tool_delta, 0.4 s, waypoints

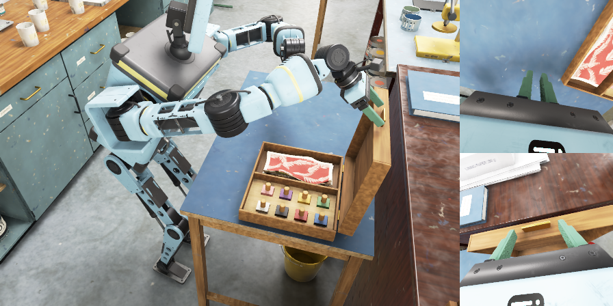R 412 606 834, 71 67 -21, -28 0 -96, 85. L 227 819 1221, 1 100 0, -16 0 -99, 16. Base. Camera 996, 0 67 74, 100 0 0

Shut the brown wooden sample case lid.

R503501517500501500500 L500500500 B500500500
